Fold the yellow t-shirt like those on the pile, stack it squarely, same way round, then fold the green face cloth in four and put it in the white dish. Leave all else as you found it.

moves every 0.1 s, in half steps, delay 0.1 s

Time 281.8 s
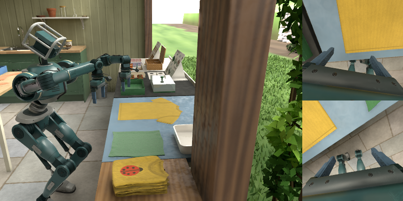C518 R422620612500600500476500403110e369576561 L456628695500600500475500403110e411583754

hold
B504500503
B513499510
B526497519
B539496528
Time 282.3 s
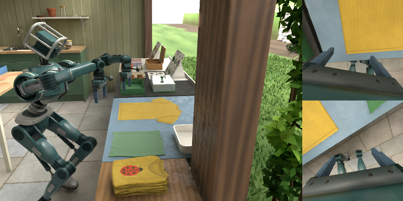C518 R429620614500600500478500402110e377576560 L460628697500600500478500402110e414583755

B549496535
B557496541
B562496545
B563496546
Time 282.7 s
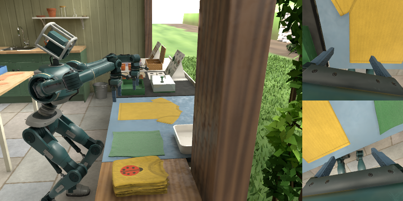C518 R453620619500600500489500401110e402576561 L476628706500600500488500401110e422583758

B562496545
B557497542
B550497537
B541497530
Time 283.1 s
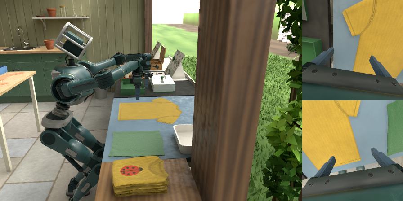C518 R487620632500600500503500400110e450576568 L497628721500600500503500400110e437583765

B530497522
B517498513
hold
hold
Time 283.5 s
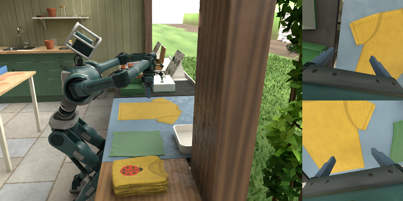C518 R497620637500600500508500400110e462576571 L503628726499600500507500400110e441583768

hold
hold
hold
hold
R502498477500504500500
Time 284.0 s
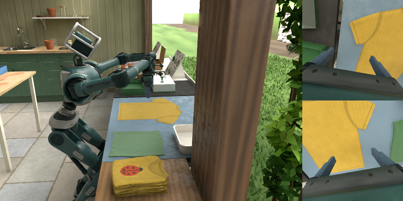C518 R496620637500600500507500400110e462576571 L502628726500600500507500400110e441583768

R505494454498508499500
R507492438500510497500
R507492433500510497500
R507494430498512499500
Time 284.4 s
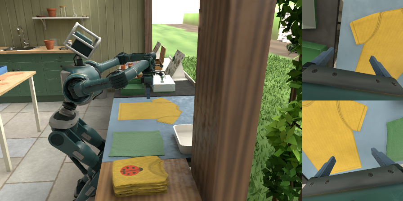C518 R497619626501600500502500400110e458577562 L502628726500600500507500400110e441583768

R506492425498514499500
R505492419500514497500
R505490416500514497500e462504451
R504490411498514499500e459502454
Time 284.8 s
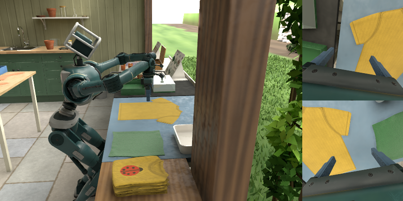C518 R499617609503600499491499400110e450578551 L502628726500600500507500400110e441583768

R504490408498516499500
R502490404500516497500
R500490400500516497500
R500492400498518496500
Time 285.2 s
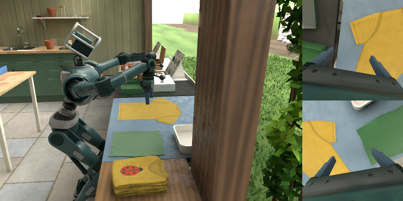C518 R499615589504600498480499402110e441581542 L502628726500600500507500400110e441584768

R498492399497518498500
R495490396498518499500
R493490395500518497500e454508471
R493492395498518496500
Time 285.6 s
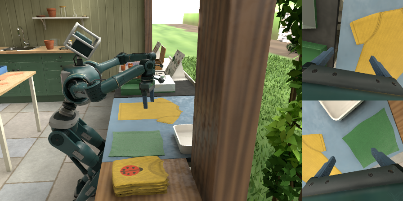C518 R499614569505600497468499405110e434584536 L502628726500600500507500400110e441584768

R492492397497520498500
R488492399497520498500
R487494400498518496500
R486494402498518496500
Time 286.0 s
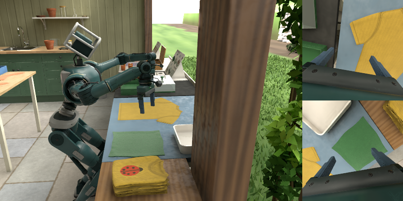C518 R496611544507600495454499411110e424587531 L502628726500600500507500400110e441583768

R485494404498518496500
R484494408500516497500
R481494411498516499500
R482494417497516498500
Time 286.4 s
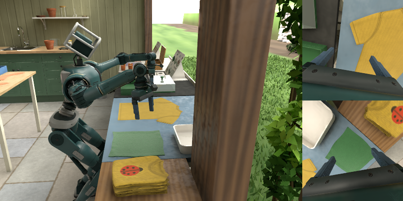C518 R493610526509599493444500417110e421588529 L502628726500600500507500400110e441583768

R481496421497514498500
R482498424497514498500
R484498428498514499500
R483496435500512497500
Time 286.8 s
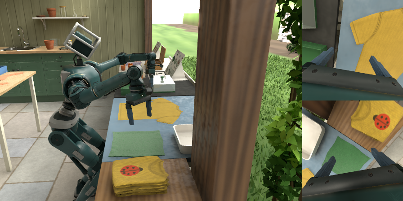C518 R489610506509599491434499425110e419589528 L502628726500600500507500400110e441583768

R484496441498510496500
R484496445497510498500
R486498452498510499500
R492500474
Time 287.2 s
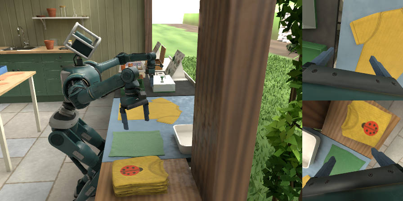C518 R485609495510599490429500430110e419588528 L502628726500600500507500400110e441583768

R498500493
hold
R500500500
R502500504500500500460e496492499 L498500496500500500460
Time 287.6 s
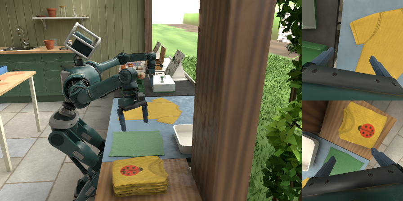C518 R484609492510599489427500431110e419588528 L502628726500600500507500400110e441583768

R510502527500498500460 L487500480500500500460
R518504556500494500460 L475502464500500500460
R523510572500490503460 L469502452500500500460
R524510578500490503460 L465502446500500500460
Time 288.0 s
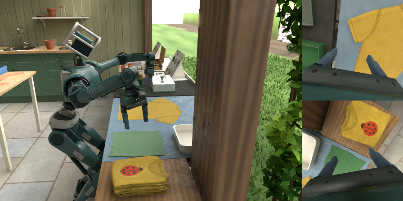C518 R487609500510599489429500429087e418588528 L499628720500600500507500400081e442583767

R526510582502490501460 L463502442500500500461
R528510586502490501465 L462504441
R530512590503488502500 L461504438
R529510589503488502500 L463504440
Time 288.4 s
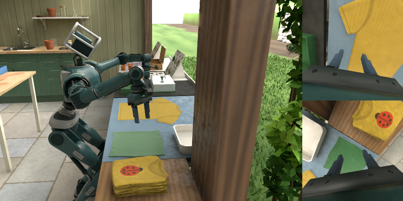C518 R492611515510599490434499425055e419588528 L492628709500600500507500400050e443583765

R516508555502492501500 L476502462
R506502519
hold
hold
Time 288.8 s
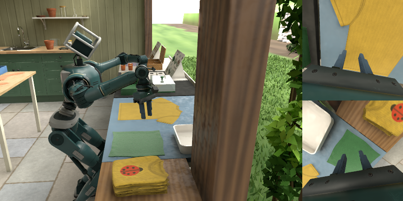C518 R496613527509599491439499421038e422588529 L487629701500600500507500400038e445582763

hold
hold
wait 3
R513508540500494500500 L482504471e507490488
R527514580500488503500 L463506442e515486474
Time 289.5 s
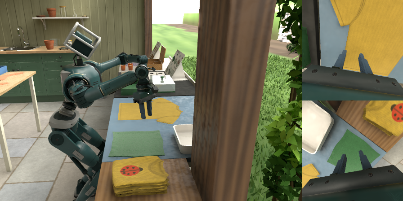C518 R496613528510599492439499421038e423588530 L486629700500600500507500400038e446582762

R534518598500486503500e538486519 L459508432
R533520600500486503500e537486520 L460508430
R531520598500484503500e542488524 L458510429
R534522595502484504500e548492529 L458512429
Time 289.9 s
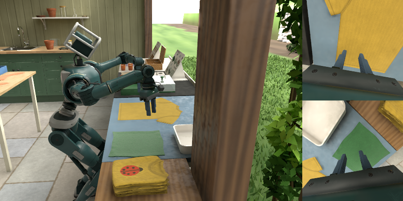C518 R503617549508599493448498415038e431585534 L477631685500600500507500400038e451579754

R533524592503484502500e547492530 L461512431
R532526591502484501500 L463514432
R530526587502484501500 L463516435500500500500
R531526583502484501500 L465516436
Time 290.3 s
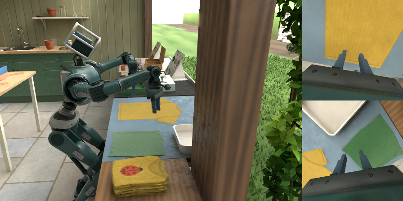C518 R511623570507600495459498409038e442584542 L469634670500600500507500400038e456579742

R530528577503484502500 L468516439
R528530573502484504500 L472518441
R527532570500484503500 L473520442500498500500
R525532566502484501500 L474520445
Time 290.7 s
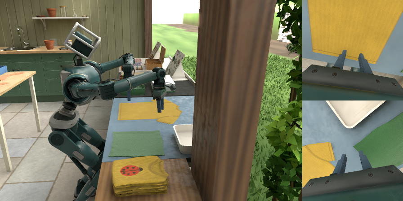C518 R516628584505600497469498405038e449585548 L463637659500600500507500400038e459579733

R524532558502484501500 L476520449
R522532554502484501500 L480522453
R523534550502484501500 L484524455
R519534544500484503500 L484522458
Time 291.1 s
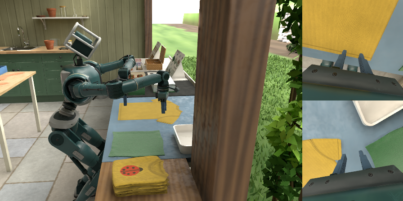C518 R522636599504600498482499402038e459587559 L457642646500600500508500400038e461581719

R517534540500486503500e520508533 L486522462
R516532535502486501500e520504533 L489522464
R516530529502486501500e517510528 L490522467e500504467
R515530526502488501500 L492522471
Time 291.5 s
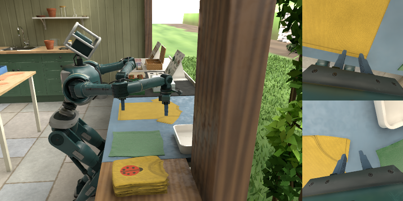C518 R526643607502600499493499400038e463589566 L454647638500600500508500400038e462583711

R513530522502488501500 L495520474
R511530518500488500500 L495520476
R509528514500490500500 L496520479
R508526513500490500500 L496520482
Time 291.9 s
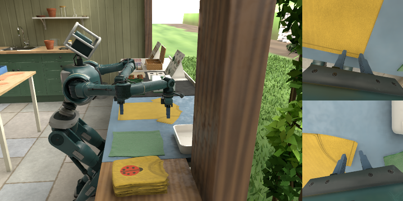C518 R528650612501600500502500400038e466593571 L453651632500600500508500400038e462585705

R507524510502492501500 L499518484
R508522509502492501500 L499514484
R504512505 L500508490
hold
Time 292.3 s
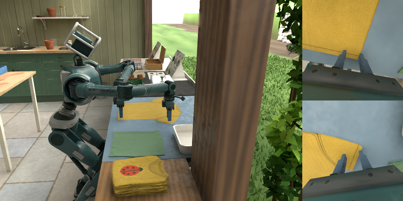C518 R530655614500600501508501400038e467595573 L453655629500600500508500400038e461587702

R500500500
hold
L500502500
R500506500 L500506500
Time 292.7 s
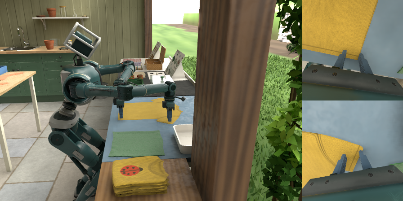C518 R530655614500600500508500400038e467595573 L453655629500600500508500400038e461587702

R500510500 L500512500
R500514500 L500514500
R500514500 L500514500
R500512500 L500512500
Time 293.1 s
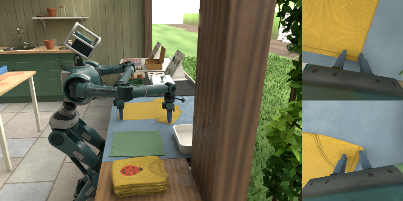C518 R530657614500600500508500400038e467596573 L453657629500600500508500400038e462588702

R500512500 L500512500
L500508500
hold
hold
R500506500
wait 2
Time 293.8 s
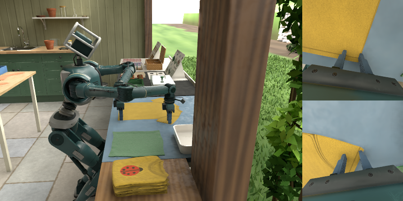C518 R530659614501600500508500400038e467597573 L453659629500600500508500400038e462589702

R500506503499500502495 L500508503500500500495
R499506504499500502490 L499508504500500500490
R499506504500500500490 L501508506
R499506504502500501496 L501508506500500500497
R499506504
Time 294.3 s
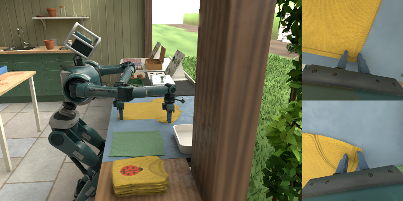C518 R530659615500600500508500400028e467597574 L453659629500600500508500400028e462589702

R499506504500500500496 L501508506500500500496
R499506504 L500508507
R499506504500500500496 L500508507500500500496
R500506507 L500508507
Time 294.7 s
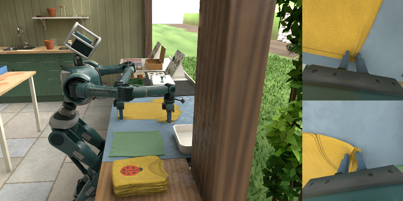C518 R530659616501600500508500400018e467597574 L452659630500600500508500400018e462589703

R500506507502500501495 L501508506500500500496
L500508507
R499506504500500500497 L500508507500500500496
L501508508
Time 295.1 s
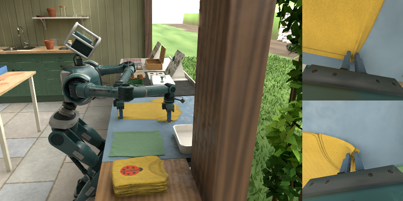C518 R530659617500600500508500400011e468597575 L452659631501600500508500400011e462589704

R499506504500498500497 L500508507502500501497
R498506506 L500508507
R499506504 L501508506
R499506504 L501508506
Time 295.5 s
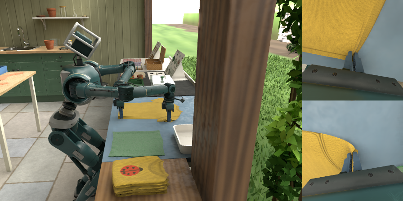C518 R530659618501600500508500400006e468597575 L452659632500600500508500400006e462589705

R500506503500500503495 L501508506500500500500
hold
hold
R500506500500500500500
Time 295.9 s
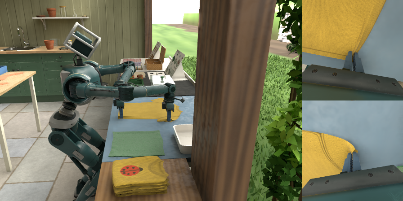C518 R530659618500600500508500400003e468597576 L452659632501600500508500400006e462589705

hold
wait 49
R498484509498500499500 L501502506499500502500
R498464516497502498500 L500496507497500500500
R498450523495502496500 L498490509493500500495
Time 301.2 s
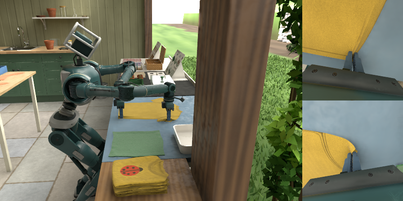C518 R530655620501600499508499400003e468595577 L452658633500600499508499400006e462589707

R498448526494500495500 L500486507491500498500
R498452529495500494500 L501484508491500498500
R496456532493502492500 L498486509490500500500
R496458535492502494500 L500488510490500500500
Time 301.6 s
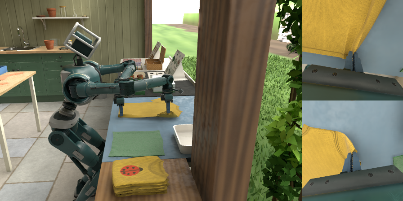C518 R529646625505600495507495400003e468591579 L452655635501600493508493401004e463588711

R497462540492500494500 L499488512488500499500
R498466543492500491500 L499488512486500499500
R495470544490502490500 L499490512486500499500e497494540
R496474545489502492500 L499492512486500499500e497498538
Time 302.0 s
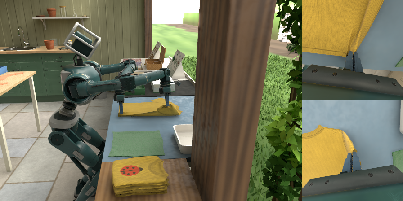C518 R528637635512599488505487401003e470585588 L452653637502598482508482402004e462588721

R496480545490502493500 L499492512486500499500
R496484549490502490500 L499494514486500499500
R496490549490502490500 L499496514486500499500
R497496550490502490500 L498498513486500499500
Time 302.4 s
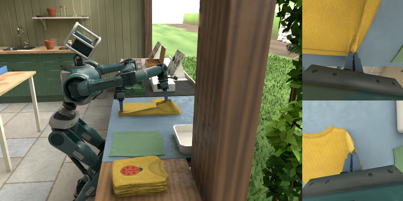C518 R527633644517597481503480402003e470582595 L452651640503596473508473404004e462588727

R497502550490502490500 L499498512486500499500
R497506548490502490500 L499500512486500499500
R495512546490502490500 L500502513486500499500
R495518546490502490500 L499504514486500499500
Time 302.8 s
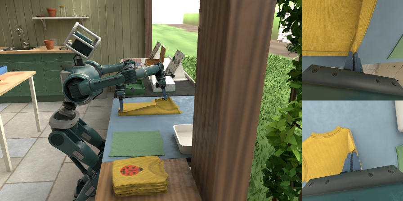C518 R527634656524593472499472404003e470582610 L452651643504592461508461408003e460592738

R495524546489502492500 L498504513486500499500
R498528543490502493500 L499504512486500499500
R498532539492500491500 L500506510487500500500
R498534536493500492500 L498508509488500499500
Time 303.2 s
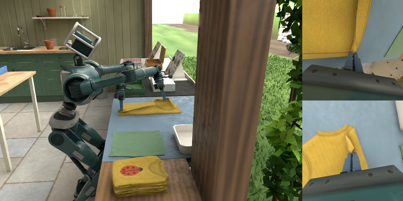C518 R526639664528590466496466406003e469585619 L451652645504588453508453412003e458595744

R496538535493502492500 L498510509490500497500
R497542530495502494500 L498510509491500498500
R498546529494500495500 L500510507492500501500
R499548524494500495500 L501512506493500500500
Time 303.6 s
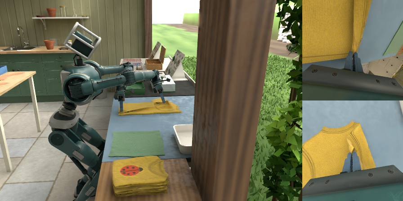C518 R525649672533586461493461408003e465592632 L451654648505584446507446416003e455600751

R498544519496500495500 L499510504493500500500
R500528510 L500506503
hold
L500502500
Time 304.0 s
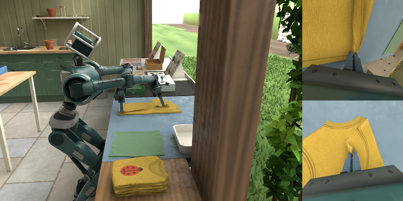C518 R525655675535585460493459409003e464596636 L451655648505582444507443418003e453602754

hold
hold
hold
R499500502509498502510 L499500502514500501510
R499500504518494503500 L499500504526500502500
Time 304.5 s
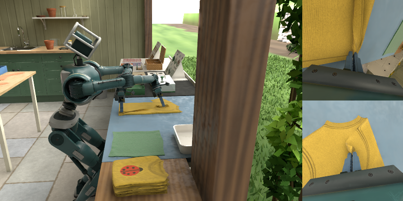C518 R525655675535585460493460409003e464596636 L451656648505583445507445417004e453602754

R500498503521492506500 L500498503532500501500e524454451
R499498504522492507507 L501500506533500502507
R500500507524492505500 L500502507533500502500
R500502507522492504507 L500502507532500504507
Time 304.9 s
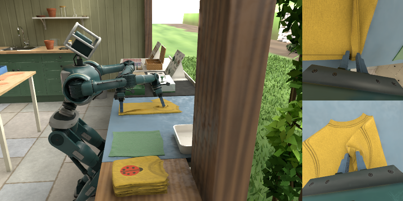C518 R525655676533592479500477403020e468594624 L451656649503595469508468405021e459593740

R498502509522492504500 L500502510530500503500
R498502509524492505506 L500502510532500501506
R500502507524494505500 L500502507533500502500
R500502507522494504500 L498502506530500503500
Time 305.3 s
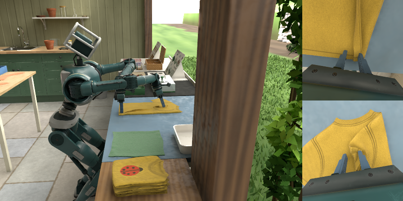C518 R525655678531595494506492400034e470594617 L451656651501599489508489401034e461589732

R499502504513496502500 L499502504519500502500
L500502503
hold
hold
